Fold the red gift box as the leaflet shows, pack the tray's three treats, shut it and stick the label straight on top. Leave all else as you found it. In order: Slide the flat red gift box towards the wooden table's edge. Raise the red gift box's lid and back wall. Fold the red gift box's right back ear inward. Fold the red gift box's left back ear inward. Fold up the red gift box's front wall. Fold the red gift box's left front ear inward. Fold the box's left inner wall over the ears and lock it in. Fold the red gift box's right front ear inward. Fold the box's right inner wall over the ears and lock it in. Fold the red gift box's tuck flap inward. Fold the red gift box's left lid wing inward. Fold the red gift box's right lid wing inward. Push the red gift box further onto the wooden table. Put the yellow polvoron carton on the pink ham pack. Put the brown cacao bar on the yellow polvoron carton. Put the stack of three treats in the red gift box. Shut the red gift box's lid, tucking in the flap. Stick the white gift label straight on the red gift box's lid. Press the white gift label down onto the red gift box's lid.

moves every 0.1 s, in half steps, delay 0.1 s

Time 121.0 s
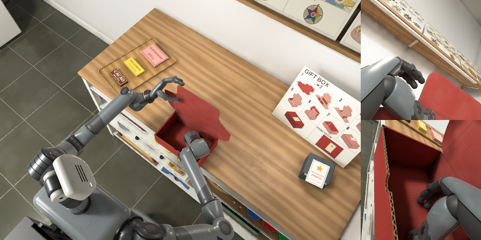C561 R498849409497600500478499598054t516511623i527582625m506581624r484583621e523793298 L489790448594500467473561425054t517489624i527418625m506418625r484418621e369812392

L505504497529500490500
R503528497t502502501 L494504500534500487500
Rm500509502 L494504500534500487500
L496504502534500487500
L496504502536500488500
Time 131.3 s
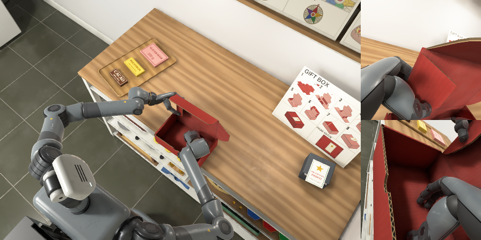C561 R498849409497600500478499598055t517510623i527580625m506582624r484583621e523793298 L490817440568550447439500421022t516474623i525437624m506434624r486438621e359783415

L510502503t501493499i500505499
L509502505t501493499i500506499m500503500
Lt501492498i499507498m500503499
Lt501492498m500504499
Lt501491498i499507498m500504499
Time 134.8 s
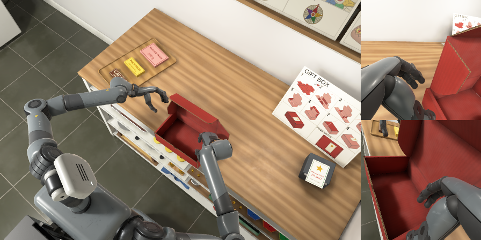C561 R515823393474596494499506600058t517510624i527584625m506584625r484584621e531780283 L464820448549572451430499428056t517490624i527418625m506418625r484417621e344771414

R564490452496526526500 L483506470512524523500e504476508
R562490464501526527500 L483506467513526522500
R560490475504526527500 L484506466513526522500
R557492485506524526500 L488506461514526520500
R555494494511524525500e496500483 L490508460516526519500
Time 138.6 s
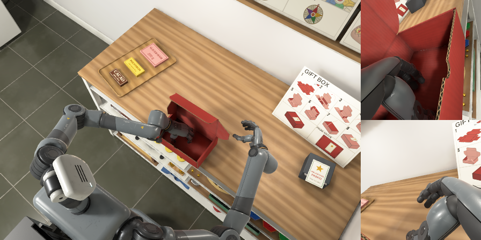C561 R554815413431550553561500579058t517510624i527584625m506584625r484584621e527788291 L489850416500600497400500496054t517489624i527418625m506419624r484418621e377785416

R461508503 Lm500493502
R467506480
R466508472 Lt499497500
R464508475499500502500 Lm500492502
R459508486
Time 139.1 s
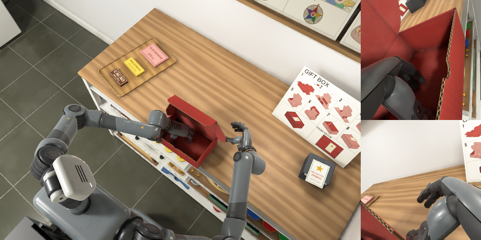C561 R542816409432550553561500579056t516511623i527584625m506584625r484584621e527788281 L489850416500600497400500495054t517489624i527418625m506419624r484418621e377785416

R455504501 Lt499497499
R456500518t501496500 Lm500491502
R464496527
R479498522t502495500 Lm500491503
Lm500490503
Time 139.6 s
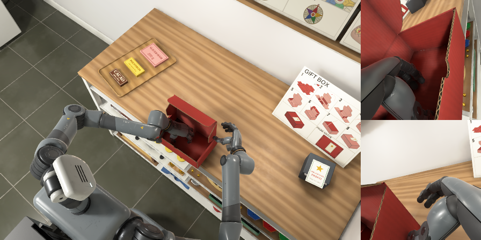C561 R532815411431550553561500579058t515510623i527584625m506584625r484584621e527788279 L489850416501600498400501495055t517489623i527418625m506419624r484418621e377786416

Rt503497501
hold
R498504509t502504500i500496500m500496500r500496500 Lt499496501
R480508514t501511500i499490500m500491500r501491500 Lm500489503
R466510521t500511500i499488500m500488500r501488500
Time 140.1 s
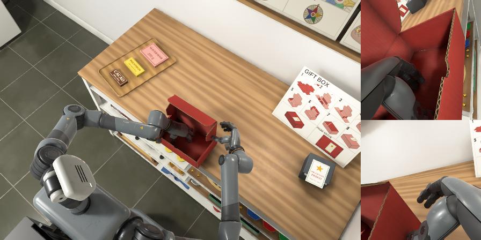C561 R531815411431550553561500579056t517510624i527582625m506582625r484582621e527788279 L489850416501600498400501495054t517489623i527418625m506419625r484418621e376786415

R468510528t500511500i499488500m500488500r501488500 L496534502m500489502
R477508530t500510500i499488500m500488500r501488500
R483506530t501497500i499488500m500488500r501488500
R487506528t501499500i500499500m500500499r500495500 Lm500489502
R491506523t501505499i500501499m500503499r500499500
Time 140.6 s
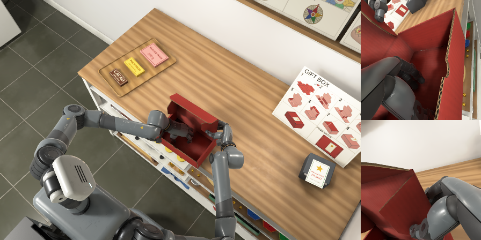C561 R523816417431550553561500579028t516519624i525563625m506564625r486563621e526791283 L489850416501600498400501495054t517489624i527418625m506419625r484418621e377786416

R494504519t501509499i500501499 Lt499497500m500488502
R500504516t501511499i500496499m500497500r500498499
R504504514
Rt501507499i500496499m500496500
R505506510t501507498i500495499m500496499
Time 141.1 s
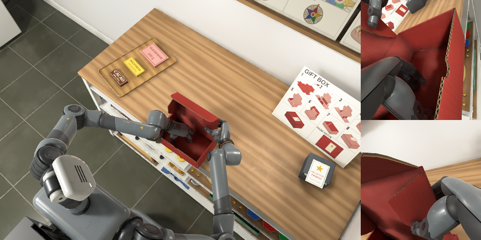C561 R521816420431550553561500579019t516528623i525562624m506564624r486562620e525792286 L489850416501600498400501495054t517488624i527418625m506418625r484418621e377786416

Rt501508498i500494499 Lm500488501
Rt501508498m500497499
Rt501508498i500495499m500498500 Lm500488501
Rt501508498i500494499m500497500 Lt499498499
Rt501508498i499494498 Lm500490502
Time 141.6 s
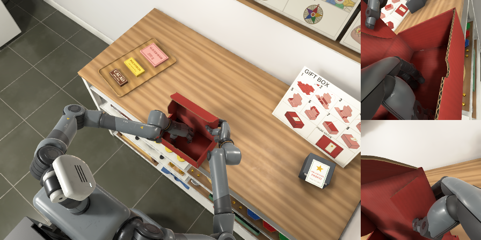C561 R521816420431550553561500579009t517534622i525558623m506560623r486561620e525792286 L489850416500600497400500495055t517488624i527418625m506416624r484418621e377785416

Rt501508498i499493498m500497500r500499500 L496534502497500500500
R506506505
R508508506t501510497i499492497m500497499 Lt499497501m500491502
Rt501513496i499491497m500496499r500499500
Rt501514496i499490497 Lm500492502
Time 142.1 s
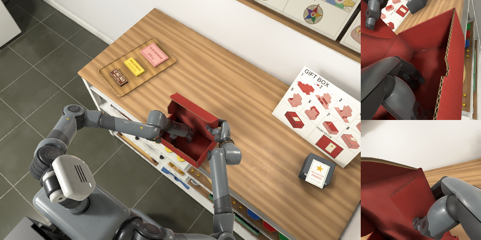C561 R522816420431550553561500579005t517535622i524556623m506557623r486560620e525792287 L489850416501600498400501495055t517489623i527418625m506416624r484418621e376786415

Rt501515495m500496498r500498500
Rt501516495i499488496m500495498 Lm500493502
Rt501518494i499487495m500494498 L503504505500500500500
Rt501519493i499486495r500498499 Lm500493502
Rt502521492i499486494m500493497 Lt500501500m500496501
Lm500499501
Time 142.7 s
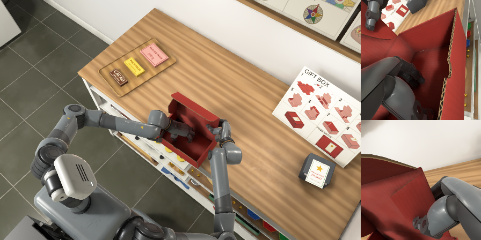C561 R522816421431550553561500579004t517535622i524556624m506556624r486558620e525792287 L489850416501600498400501495055t516486624i527418625m506412626r484418621e376786416

Rt502522491i499484493m500493497 Lt501502500m500500501
Rt502523490 Lm500501500
L502502501500500500500m500502500
Lm500503500
Lm500504499
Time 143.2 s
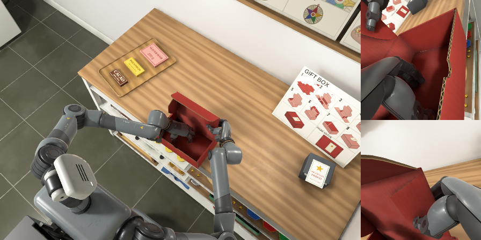C561 R522816421431550553561500579004t517536622i524555624m506556624r487557619e525792287 L489850416502600498400502496056t517488624i527418625m506413626r484418621e376786415

Lt500501500m500504499
Rt501522491m500492496 Lt500502500i500499500m500502499r500499500
R501510498t500511496i499492497m500496498 Lt500503500i500498500m500500499r500498500
Rt500499500i500501500m500501500 Lt500503500
R500508497r500501500 Lm500499500
R501508496t500499500i500502500m500502500r500502500
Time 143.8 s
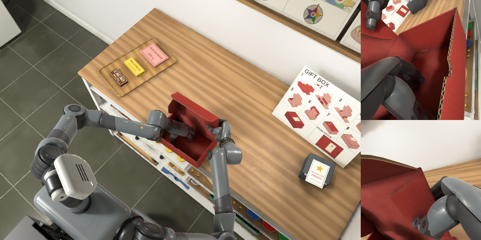C561 R522816421431550553561500579006t517534622i524557625m506557624r487557619e525792286 L489850416502600498400502495058t517491624i527416625m506417624r484416621e376786415

R506504492t500499500i500502500m500502500r500503500 Lt500499500
R512500486t500497500i500503500m500503500r500504500 Lt500499500
R514500483t500491500i501511500m500510500r499510501
R515500482t500484500i502517499m500518499r499514501
R523498473t500478500i502521499m500517500r498518501 L497498500497500503500
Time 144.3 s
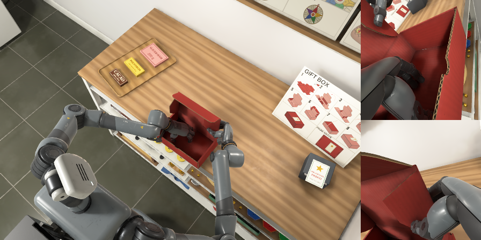C561 R525817418431550553561500579023t517526623i525565625m506565624r486566620e526791284 L489850416502600498400502495058t517491624i527416625m506416625r484416621e376786415

R531500461t500477499i501514500m500514500 L493492496
R544502445495500493500t500488500r499508500 L497490497498492499500
R552502429487498484500t500501500 L506494502502478494500
R554500417480498478500t500507501r500502500 L515498504506470492500
R546498411477498475500 L517500504508468491500
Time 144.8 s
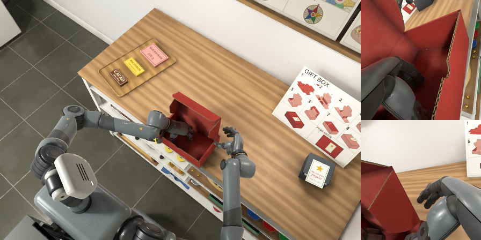C561 R536818403436559549561501579060t517506623i527583625m506582624r484582621e528786274 L490848417503600498401503485058t517491624i527416625m506416625r484416621e375787415

R538494409477496475500i500499500 L516500506506468490500
R532492407475494477500t500502500e505424439 L516500506506468490500
R529490407474494475500t500501500 L515502504508466491500
R528488405474496475500 L517502504508466491500
R526490404473496477500 L517500504506468492500
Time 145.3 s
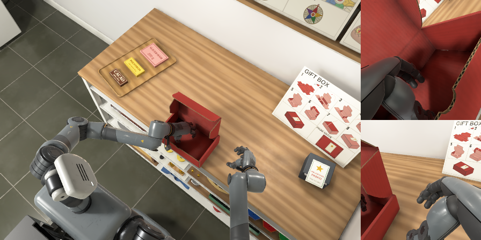C561 R547817377452582531559504581055t517511624i527582625m506582624r484582621e530767257 L495849418511599507411513455058t517491624i527416625m506416625r484416621e377798407

R526490404473494477500 L517500504506468492500
R526490404473494477500 L516502503508468491500
R525490406474496478500 L515502504508468491500e525522474
R523490407474496478500 L516502506508468491500
R523490407473494477500e454358527 L519504506508468491500
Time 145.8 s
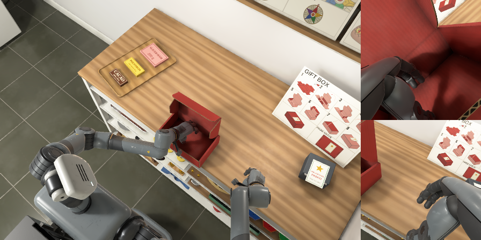C561 R555815349471595508558511581055t517511624i527582625m506582624r484582621e524738247 L499848420516597517430523432059t516491624i527416625m506416625r484416621e383806399

R525492406473494477500e449378530 L523506517505478494500
R526492407474496475500e447404529 L530508533503490497500
R520494433480498483500e462440520 L535508545t502500500
R509498471490498494500e485478508 L537508549
L535508551m500499500
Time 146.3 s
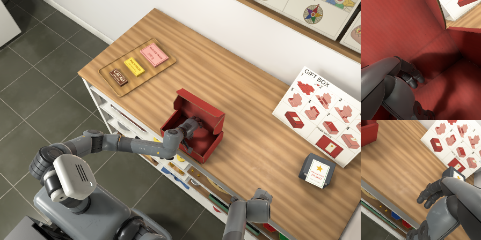C561 R561813326490599487558517580055t517511624i527582625m506583624r484582621e511708254 L507848427517596522442527424057t517490623i527416625m506417625r484416621e393806396

L537508549
L535508548
L535508548m500498499
L534508550t500502500
L534506550t499503501m500498500
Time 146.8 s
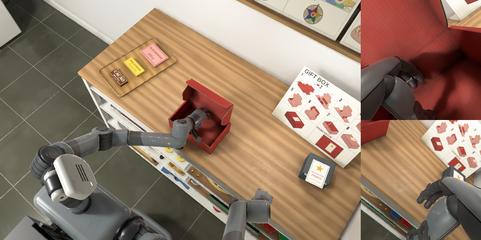C561 R561813326490598486557517580055t517511624i527582625m506583624r484582621e511708255 L517848440516596522441527424056t518489623i527416625m506417624r484416621e404800397

L508496525499504502500
L463480485497508503500e447510529
L446462470496516505500e425508539
L453452478492526509500t500499499
L468452491490530512500m500501500
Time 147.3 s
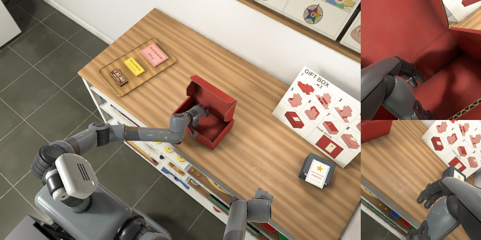C561 R561813326490598486557518580055t517511624i527582625m506583624r484582621e511708254 L512842440515597518434523428060t517492624i527416625m506415624r484416621e400799401

L480458499490532515500
L482460503489532517500
L473460504487532515500
L461460506486530517500
L447462510486528520500
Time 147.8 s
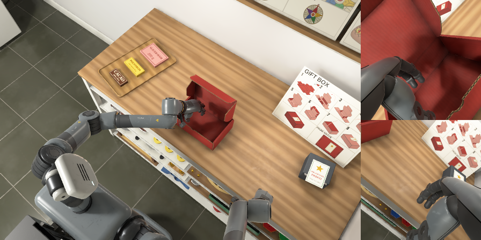C561 R562813326490598486557518580055t517511624i527582625m506583624r484582621e511708254 L505832440505600504414506450058t517491623i527416625m506416624r484416621e392790410

L430472514486522522500
L415484520487512525500
L407490526488502524500e449472520
L405488532490494518500e446474517
L403488531494488513500
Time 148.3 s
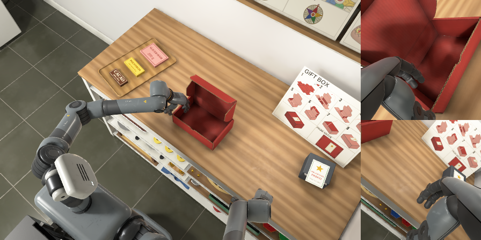C561 R561813326490598486557518580055t517511624i527582625m506583624r484582621e511708254 L482826445485599493410483461058t517491623i527416625m506416624r484416621e382781417

L401490524495482509500
L399492511498476506500
L396492499500474503500
L397492489501472498500
L398492482501472498500
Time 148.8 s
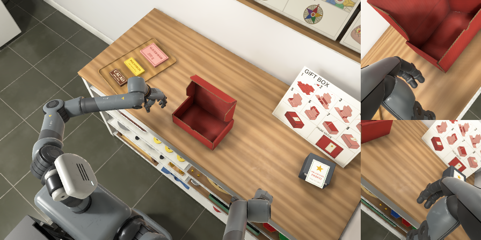C561 R561813326490598486557518580055t517511624i527582625m506583624r484582621e511708254 L455823448482598488420478444058t517491623i527416625m506416624r484416621e360778417

L397494476501472498500
L397494476503472497500
L400492476503472497500e404444456
L400492476503472497500e411426451
L427494481501480498500e439436461
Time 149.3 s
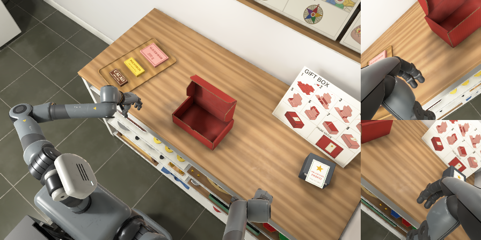C561 R561813326490598486557518580055t517511624i527582625m506583624r484582621e511708254 L427821441489598487437483424058t517491623i527416625m506416624r484416621e331769407

L468498488
hold
L503502503
hold
hold
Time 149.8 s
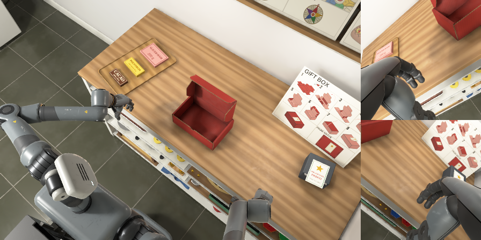C561 R562813326490598486557518580055t517511624i527582625m506583624r484582621e511708255 L421821439490599486442483421058t517491623i527416625m506416624r484416621e323761401

R498498499
R497496497 L497498497
R497496497 L497496497
R497496497 L496496499
hold
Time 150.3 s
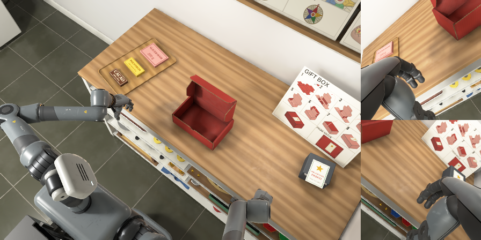C561 R561813326490598486557518580055t517511624i527582625m506583624r484582621e510707255 L420820439490599486442483421058t517491623i527416625m506416624r484416621e323760401

hold
hold
B500500501
R500500500 B500500510
B500500526
R499498502 L497500500500498500500 B500500544
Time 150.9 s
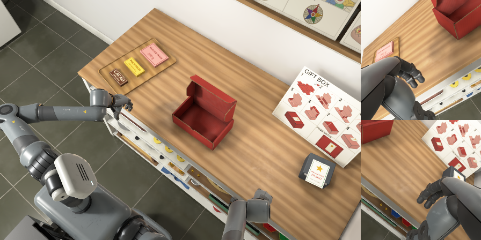C561 R561812327490598486557518580055t517511624i527582625m506582624r484582621e510706255 L419820439490599486442483420058t517491623i527416625m506416624r484416621e322760400

R496498505 B500500557
R496498505 L496502502 B500500563
B500500563
B500500556
B500500543
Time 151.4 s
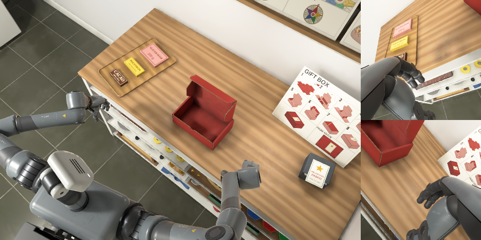C561 R552812358493598484539518590055t517511624i527582625m506583624r484582621e518707278 L390821439493599484461483410058t517491623i527416625m506416624r484416621e303759381

B500500526
L503498500 B502500509
R504502495 L506498500 B510500499
R504502498 L504500501 B523500497
B537500499
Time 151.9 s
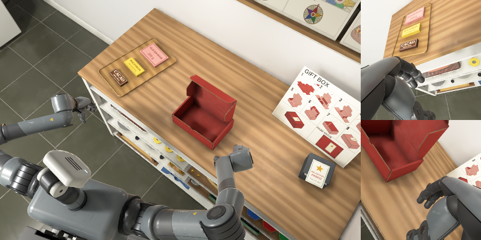C561 R546812371495598483531517594055t517511624i527582625m506582624r484582621e520706289 L378820437495599484469483406058t517491623i527416625m506416624r484416621e297760373

B548500501
B555500501
B558500501
B557500501
B552500501
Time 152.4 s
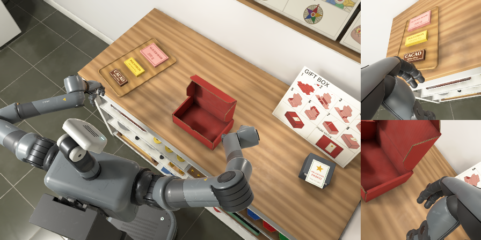C561 R555812397495598483531518593055t517511624i527582625m506583624r484582621e528706314 L387821463494599484469483407058t517491623i527416625m506416624r484416621e306760398

B543500501
B531500501
B517500500
B505500495
B500500482
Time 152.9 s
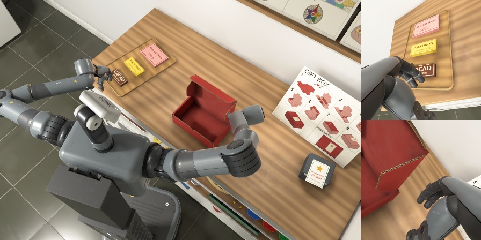C561 R562813418494598483531518593055t517511624i527582625m506583624r484582621e535707334 L394821483494598483469482407058t517491623i527416625m506416624r484416621e312760417

R499498492 B499500464
R503502497 L504500501500502500500 B499500448
R504504501500502500500 B500500439
R503500500 L504500501 B500500437
B500500441
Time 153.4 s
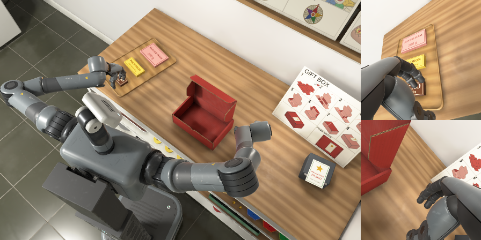C561 R570812396492598484544518588055t517511624i527582625m506583624r484582621e531706318 L413820485492599485455483412058t517491623i527416625m506416624r484416621e323760432

B500500451
B500500466
R500500503 B500500485
R499500507 L496502502
hold
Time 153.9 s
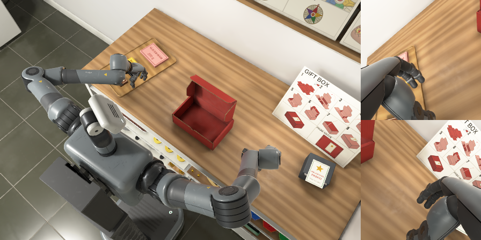C561 R576812371490599486558517580055t517511624i527582625m506582624r484582621e525706301 L436820485490599486442483420058t517491623i527416625m506416624r484416621e338760447

hold
R500500497
hold
hold
hold
